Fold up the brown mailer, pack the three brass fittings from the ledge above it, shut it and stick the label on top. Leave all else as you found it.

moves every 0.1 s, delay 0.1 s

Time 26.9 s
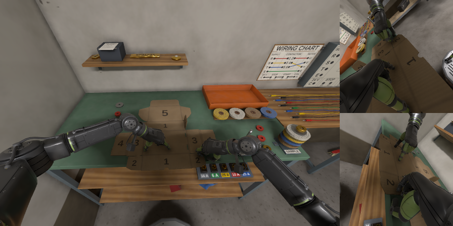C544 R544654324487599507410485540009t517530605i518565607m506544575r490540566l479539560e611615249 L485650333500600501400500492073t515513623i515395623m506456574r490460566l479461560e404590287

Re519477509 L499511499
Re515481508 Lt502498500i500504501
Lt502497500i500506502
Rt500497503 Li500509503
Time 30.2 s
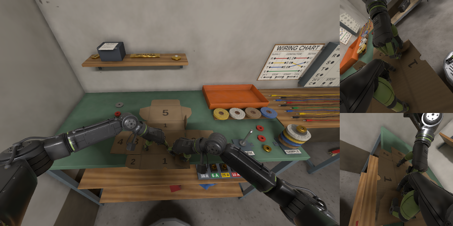C544 R510650322485599506410484540009t517530605i518566608m506544575r490540566l479539560e597620264 L486649333501600501400502491065t515509623i515401626m506456574r490460566l479461560e404590287

R503499501
R505479501t500495504 Lt502500500
R509459502i500497498
R517452503t500499501
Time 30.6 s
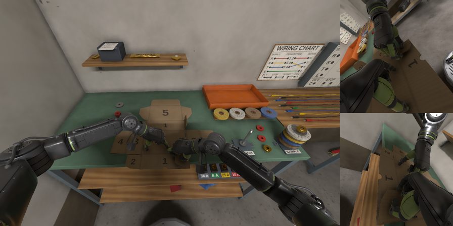C544 R511649322488599506409486540011t517528606i518566608m506544575r490540566l479539560e598619266 L486649333501600501400501491065t516509623i516400625m506456574r490460566l479461560e405590287

R526457506500501500500t500501499i500499500
R536473513t500502499i500500501 Li501504501
R543489520500502501500
R547499525500503501500
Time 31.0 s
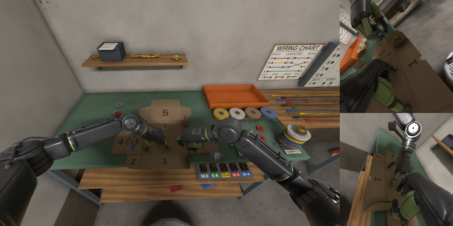C544 R521632325488599506410486541011t517528607i518565608m506543574r490540566l479539560e605611269 L486649333501600501400501491065t516509623i516401625m506456574r490460566l479461560e404590287

R547504526
R546506526500502501500 Li501505501
R546507526500503501500
R544511526500503500500
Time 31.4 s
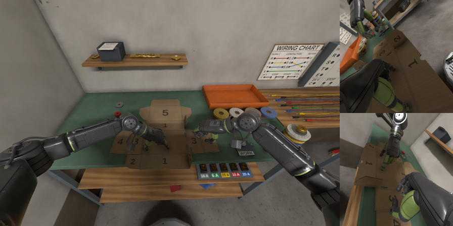C544 R544633338486599507412484544011t517528607i518565608m506543574r490540566l479539560e614604265 L486649333501600501400501491066t516509623i516401625m506456574r490460566l479461560e404590287

R542516527 Lt502499500
R537524526501502500500 Lt503499500
R530531522 Li501506501
R517533512500501499500
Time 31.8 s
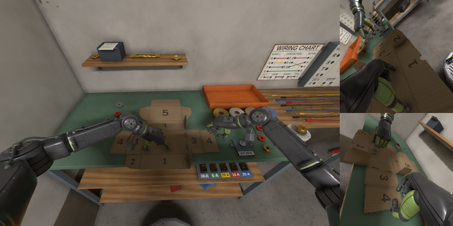C544 R559640348486599507413484547011t517528607i518565608m506543574r490540566l479539560e613604266 L486649333501600501400502491066t516509622i515401625m506456574r490460566l479461560e404590287

R506531504
R501525500 Li501507502
R500516499 Li501508502
R500514497
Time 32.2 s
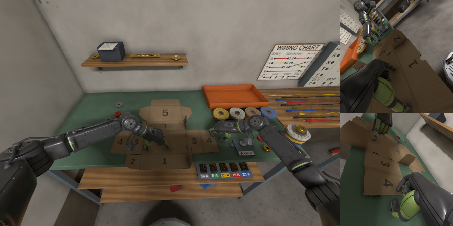C544 R564651352486599509414484548011t517528607i518565608m506543574r490540566l479539560e610607267 L486649333501600501400501491066t516509622i515400625m506456574r490460566l479461560e404590287

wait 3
Li503509502
hold
hold
Re502499499
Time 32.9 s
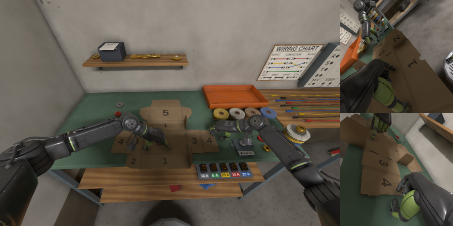C544 R565651354487599511414483548011t517528607i518565608m506543574r490540566l479539560e610608268 L486649334501600502400501491065t515508622i515400625m506456574r490460566l479461560e405590288

Re507491501
Re510486502
Re510485503 Li503509502
Re509485504
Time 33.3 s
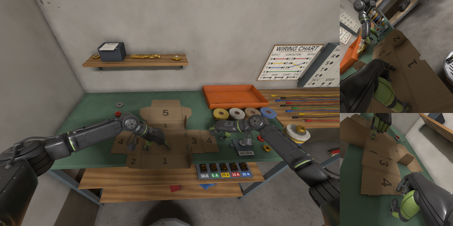C544 R565652354487599511414483548011t517528607i518565608m506543574r490540566l479539560e613604269 L486650334501600502400501491065t515508622i515400625m506456574r490460566l479461560e405590288

Re508485504
Re507485504 Li504509502
Re506487504
hold
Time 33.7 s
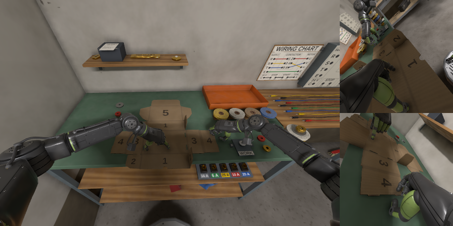C544 R565652354487599511414483548011t517528607i518565608m506543574r490540566l479539560e617596271 L486650334501600502400501491066t515509622i515400625m506456574r490460566l479461560e405590288

R499515493
hold
hold
R494508491496501500500
R489503489496502500500
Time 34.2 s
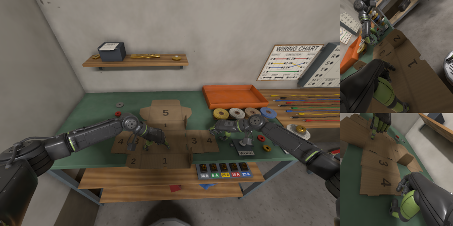C544 R565651354487598511414483548011t517528607i518565608m506543574r490540566l479539560e618594272 L486650334501600502400501491066t516508622i515400625m506456574r490460566l479461560e405590288

R488499493
R489494499
R492495499500500499500
R496493499499500498500 Li501508502
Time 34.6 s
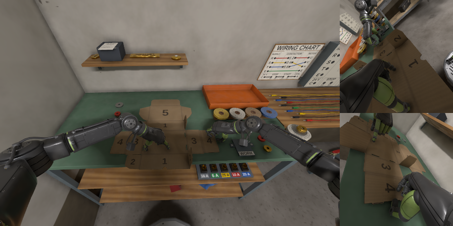C544 R560652350487599508415485550011t517529607i518565608m506543574r490540566l479539560e618593270 L486649333502600501400502491066t517509622i517401625m506456574r490460566l479461560e404590286

R497489500497500496500
R496486500496500493500e499488511
R494485500495500491500e497487514
R492483500494500491500 Li501508502
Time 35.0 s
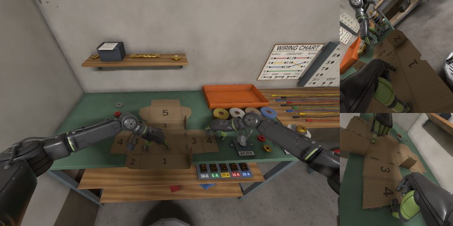C544 R558648350493600504414492550011t517529607i518565608m506543574r490540566l479539560e618590273 L486649333502600501400502491066t517509622i516401625m506456574r490460566l479461560e404590287

R487482500494500491500
R484482500496500492500
R482484499497500494500
R480486499 Li501507501
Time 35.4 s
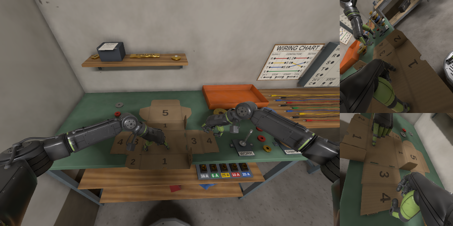C544 R554641350506600496414507551011t517529607i518565608m506543574r490540566l479539560e615586279 L486650333502600501400502491066t517509622i516401626m506456574r490460566l479461560e404590287

R478489499501500501500
R476493499503500504500
R475498499503500506500
R474502499503500507500
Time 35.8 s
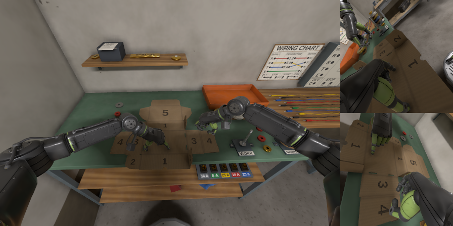C544 R545636350506600497414507551011t517529607i518565608m506543574r490540566l479539560e612586283 L486650333502600501400502491066t517509622i516401625m506456574r490460566l479461560e404590287

R476507499503500505500 Li501508502
R478511499503500504500
R482513499
R487513499
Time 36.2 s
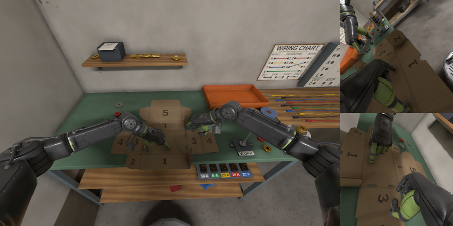C544 R534639349498600501414498551011t517529607i518565608m506543574r490540566l479539560e609591284 L486650333502600501400502491066t517509622i516401625m506456574r490460566l479461560e404590287

R494508499
R499500500
R506481500499500499500e505488503
R511465500498499497500
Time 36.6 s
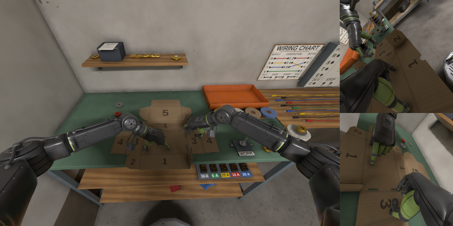C544 R531642349497600502414497551011t517529607i518565608m506543574r490540566l479539560e607593285 L486650333502600501400502491066t517509622i515401626m506456574r490460566l479461560e404590287

R508461499499492498500
R501466498500486500500
R499480499500490500500
R499492500
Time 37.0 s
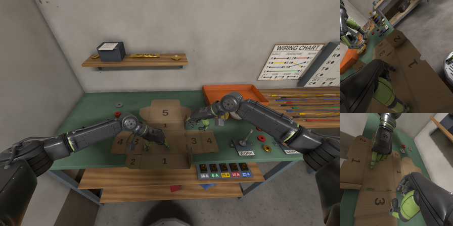C544 R533627349500600500409499541011t517529607i518565608m506543574r490540566l479539560e608585287 L486649333502600501400502491066t517509622i515401626m506456574r490460566l479461560e404590287

hold
hold
hold
R500500499500499500500
hold
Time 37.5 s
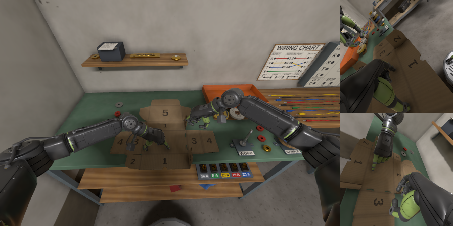C544 R533626349500600500408500539011t517529607i518565608m506543574r490540566l479539560e608585288 L486649333502600501400502491066t517509622i515401626m506456574r490460566l479461560e404590287

hold
R500500500
hold
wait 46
R521503497501506502500
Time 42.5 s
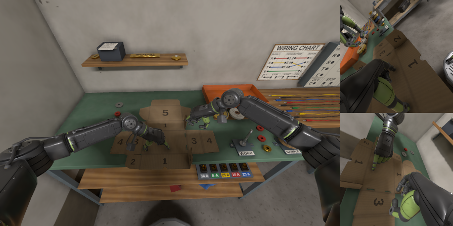C544 R533626349500600500407500538011t517529607i518565608m506543574r490540566l479539560e608585288 L486649333501600501400502491066t517509622i515401625m506456574r490460566l479461560e404590287

R541507495503511505500
R551509493504513507500
R549509493504513507500
R545515494503513506500
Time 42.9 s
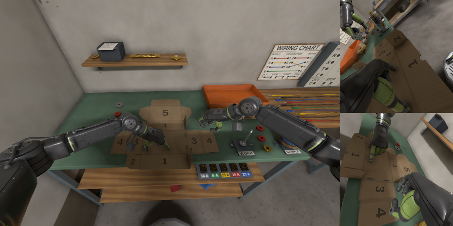C544 R550629347493600505415491552011t517529607i518565608m506543574r490540566l479539560e618584276 L486649333501600501400502491066t517509622i515401625m506456574r490460566l479461560e404590287

R537524495503510504500
R523536497502506502500e507502484
R508542499
R500539499500501500500
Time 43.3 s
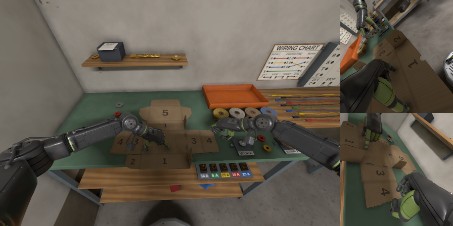C544 R563641346488599510423484561011t517529607i518565608m506543574r490540566l479539560e625584264 L486649333501600501400502491066t517509622i515401626m506456574r490460566l479461560e404590287

R499532499
R500523499500500500500
R499517499
R500509500
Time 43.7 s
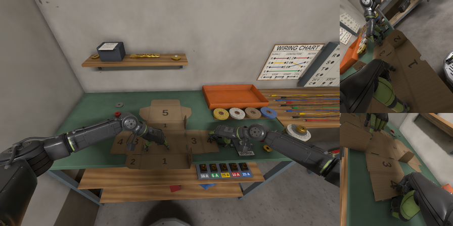C544 R563654346487599510423484562010t517529606i518565608m506543574r490540566l479539560e623589264 L486649333502600501400502491066t517509622i515401626m506456574r490460566l479461560e404590287

hold
hold
Rt500499502
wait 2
Rt500499503
R499507499
Ri499500500 Li503508502
Rt500498503
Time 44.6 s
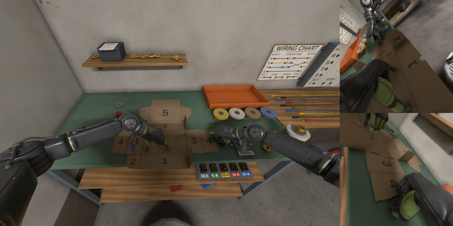C544 R563654346488599510423484562010t517530605i517565608m506543574r490540566l479539560e622590265 L486649334501600501400501491066t517509622i515401625m506456574r490460566l479461560e404590287

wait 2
Rt500498504
hold
Rt500497504 Li503507502
hold
Ri500500499
Rt500496504i500500499
Ri500499500
Ri500500501 Li503506501
hold
Li503505501
Rt500496505
